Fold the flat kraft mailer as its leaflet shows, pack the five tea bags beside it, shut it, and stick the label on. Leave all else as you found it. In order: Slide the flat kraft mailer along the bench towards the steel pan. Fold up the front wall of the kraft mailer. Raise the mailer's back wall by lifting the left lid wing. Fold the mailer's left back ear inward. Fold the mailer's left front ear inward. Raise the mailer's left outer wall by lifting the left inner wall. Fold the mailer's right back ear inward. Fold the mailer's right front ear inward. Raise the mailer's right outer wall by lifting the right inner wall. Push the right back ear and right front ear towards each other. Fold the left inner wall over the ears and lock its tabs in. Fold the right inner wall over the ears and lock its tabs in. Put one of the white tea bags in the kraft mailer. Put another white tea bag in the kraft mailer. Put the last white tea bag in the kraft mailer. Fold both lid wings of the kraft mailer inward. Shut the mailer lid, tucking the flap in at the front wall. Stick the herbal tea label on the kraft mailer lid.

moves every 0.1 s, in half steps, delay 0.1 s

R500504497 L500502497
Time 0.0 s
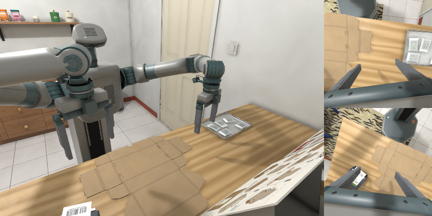C526 R447588362500600500567500574128e365536346 L553608427500600500567500575128e549553509

R500502497
R500496497e509486503 L500496497e503492508
R500488497e509478503 L500488497e503484508
R500478497e509468503 L500478497e503474508
R500470497e507460504 L500470497e503466508
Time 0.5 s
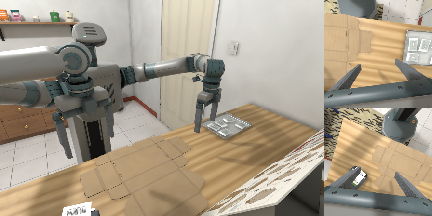C526 R447586362500600500567500574128e365534346 L553606427500600500567500574128e550551509

R500462497e507450504 L500460497e502458507
R500452497e507444504 L500452497e502450507
R500444497e507438504 L500442497e502444507
R500438497e509434506 L500438497e502440507
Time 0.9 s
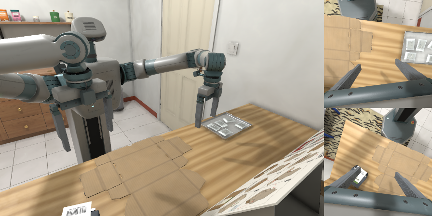C526 R447578362500600500567500574128e364526346 L553598427500600500567500575128e549544509

R501440496e509434506 L500440497e502442507
R501446496e509438503 L500444497e502444507
R500446497e509438503 L500446497e502444507
R500448497e509438503 L500446497e503444508
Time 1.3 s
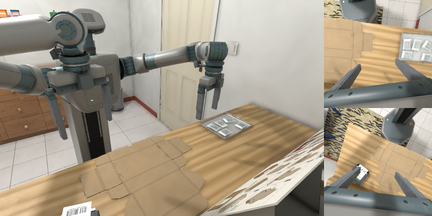C526 R448568362500600500567500574128e365517346 L553588427500600500567500574128e549535509

R500446497e507436504 L500446497e503442508
R500450497e507436504 L500448497e503444508
R500448497e507438504 L500448497e502444510
R500454497e509442503 L500452497e503448508
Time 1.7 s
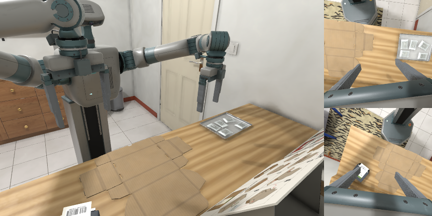C526 R447559362500600500567500574128e365508346 L553579427500600500567500575128e549526509

R501450496e509440503 L500450497e503448508
R501450496e509438503 L500450497e503446508
R501446496e509436503 L501446496e503444508
R500448497e509436503 L501446496e502442510
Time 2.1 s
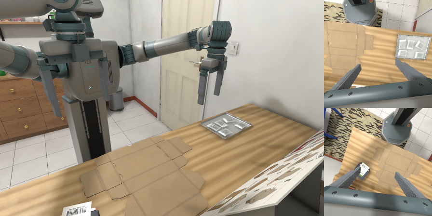C526 R448551362500600500567500574128e365500346 L553571427500600500567500574128e549517509

R500448497e509436503 L501448496e502444510
R499446496e507436504 L500446497e502442510
R499450496e507438504 L500450497e502446510
R500450497e509440503 L500450497e502448510
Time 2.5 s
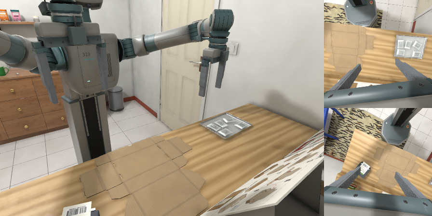C526 R447541362500600499567500574128e365490346 L553561427500600500567500575128e549508509

R500452497e509440503 L500450497e502448510
R501452496e509440503 L500450497e502448510
R501452496e509440503 L500450497e502448510
R501452496e509440503 L500450497e502448510
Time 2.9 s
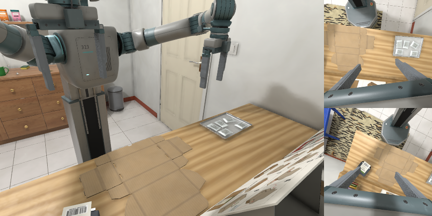C526 R447533362500600500567500574128e365482346 L553553427500600500567500574128e549499509

R500452497e509440503 L501450496e502448510
R500452497e509440503 L501452496e502448510
R500450497e509440503 L501450496e502448510
R500452494e509440503 L500452497e503448511
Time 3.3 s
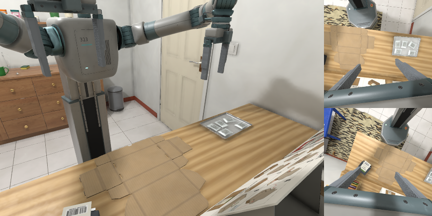C526 R448525363500600499567500574128e365474346 L553545427500600500567500575128e549491508

R500450494e509438503 L500450497e503446511
R500448494e509436503 L500446497e503444511
R500444497e509434503 L500444497e502442510
R500446497e509436503 L500446497e502444510
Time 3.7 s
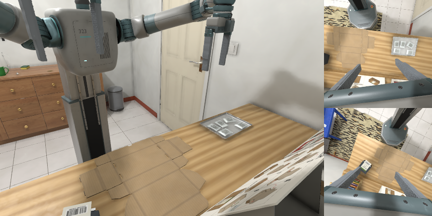C526 R447516362500600500567500574128e364465346 L553536427500600500567500574128e549482509

R500448497e509438503 L500448497e502446510
R500452497e509440503 L501450496e502446510
R501452496e509438503 L501450496e502446510
R501450496e509438503 L500448494e502446510
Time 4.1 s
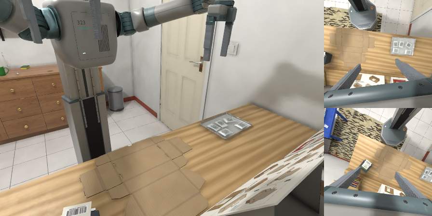C526 R447507363500600500567500574128e364456346 L553527427500600500567500575128e549473508

R501448496e509438503 L499448496e503446511
R500452497e509438503 L500452497e503448511
R499460496e507442501 L500460497e504450513
R500470494e507450501 L501470496e504460513
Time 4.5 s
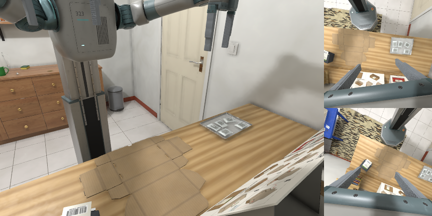C526 R447499363500600500567500574128e364448346 L553519427500600500567500574128e549465509

R500480494e509462503 L501480496e503472511
R501490496 L501488496
hold
hold
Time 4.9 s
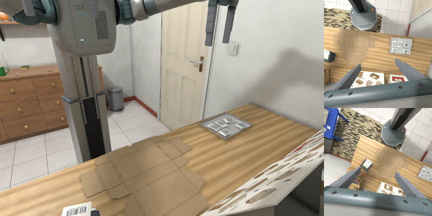C526 R448496363500600500567500574128e364444346 L553516427500600500567500575128e549461509

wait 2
L499502496
hold
R503514503508508500460 L500514492496500501460
R510548524532528495460 L502546475482502507460
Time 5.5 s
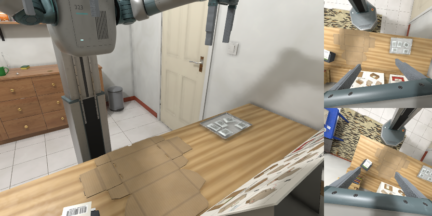C526 R448496363500600500567500574123e364444346 L553516427500600500567500574128e549462509

R519582544556552494460 L505580460465504513460
R526600553573570493460e471582469 L506604448451504516460
R532596550579580496460e461588471 L509608445442502519460
R535584545579586499460e456584477 L509600450438498518460
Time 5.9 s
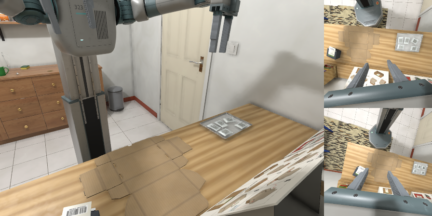C526 R450508369507596527584480551046e360456341 L554528421493598482567518572043e554474517

R536574535579588505460e454586481 L511588457435496515460
R536566521578590509483e450576488 L512572467434494511486
R537560505577590513500 L517558480432492507500
R537558485574590516500 L521542493432488504500
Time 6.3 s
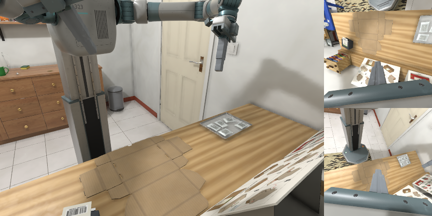C526 R456519376526578557596472495000e352469339 L555542415486585449564547561000e556491534

R535558470574590519500 L526528505435486501500
R530562454572590523500 L530512521435484498500
R525566440571590524500 L532500534436482494500
R520570428571590527500e446546509 L535494545439480488500e462542631
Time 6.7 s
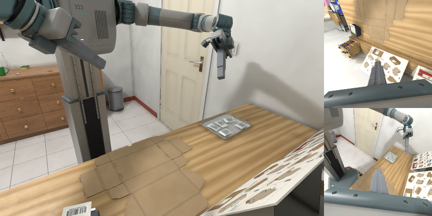C526 R462528372550556566581495442000e343481339 L559546416491562422559567545000e553504554

R520568422565586527500 L535492548447478485500e462528617
R523552430555572520500 L536500538462478482500e469528581
R527536440544558515500 L533510521477480483500e472542554
R533522451537546511500 L531520508486480483500e475560531
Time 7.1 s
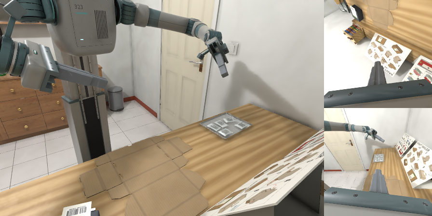C526 R465537361571542556547530417000e337487341 L565545424505538408561572533000e548510567

R536518454534542508500 L535524504491478483500
R543516450540548508500 L550526512491472483500
R551514438550558509500 L570522523491466486500
R556518426562568510500 L575532526494460497500
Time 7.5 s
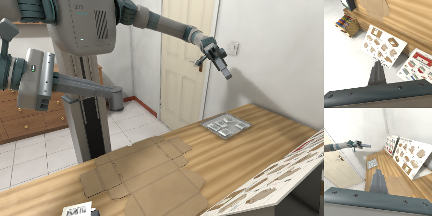C526 R471540354582536544524549416000e337490340 L572548425520532407562569537000e543523570

R554528413571576513500 L568548513500460517500
R544542403577580513500 L551570494506462537500
R531556396581582514500 L535584478511466549500
R514570397584582514500 L521594470512466554500
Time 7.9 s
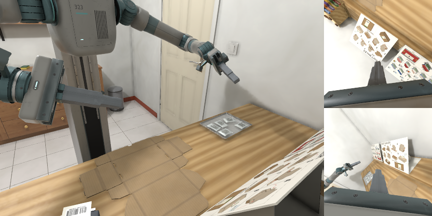C526 R479543341594529520489579439000e338496340 L582556427535535413546574549000e540534566

R496582398584582514500 L508596469513468555500e503530439
R476594401584582514500 L497598469515468556500
R458602406584582514500 L488596472518470556500
R442608410584582514500 L476598471518470556500
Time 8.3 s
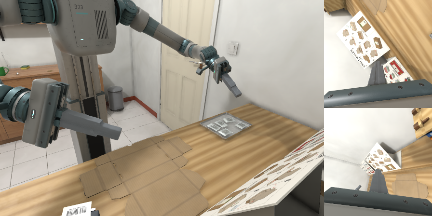C526 R479555325594534492466594491000e336507342 L583571423536552423513579560000e540540555

R432610417582582513500 L466594472519470555500
R430608435582582510500 L454592472521470556500
R436606460581582509500 L447588474522472555500
R443600484582584507500 L436584474523472556500e499516429
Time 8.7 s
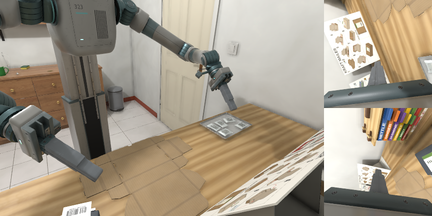C526 R468572313582549471469582549000e333516346 L578585419529570435479571567000e539545542

R446596506582584507500 L426580476525474555500
R442594519579586507500 L416572477528474555500
R435594535578588509500 L408566480530476555500
R426592548575590512500 L398558482532476553500
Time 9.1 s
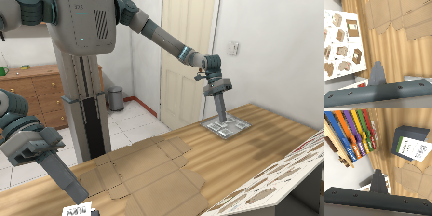C526 R459587314565567463499549587000e334523347 L566598416514585448450551570000e538548530

R417590559572590515500 L388552483533478552500
R408586575570592517500e514524505 L381542485536480552500
R399582592568592522500 L373534488537482550500
R409566588560580522500 L388524489533486543500
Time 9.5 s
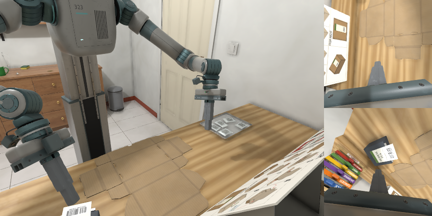C526 R446601325541585467543514589000e335528349 L548605413493594465430520569000e535550516

R439544560540552516500 L424516493523492528500
R469524529
hold
R499506501
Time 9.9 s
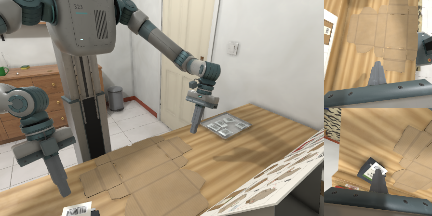C526 R436607334526594477566501575000e336529349 L536607413480595476426501567000e533551510

hold
R500504497
hold
R499506496501500499500
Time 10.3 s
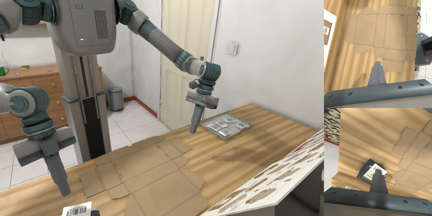C526 R436607335525594477567501574000e336529349 L536607413479595477426500567000e533551510

R498508493 L500506494
L501506493
hold
hold
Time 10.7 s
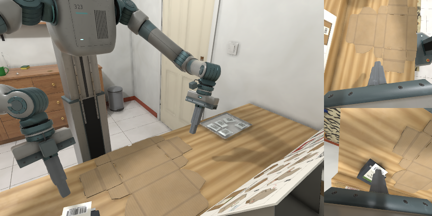C526 R436608334525594477567500574000e335529349 L536608412479595477426500567000e533551509

hold
hold
B500502498
B499511491
B497526480
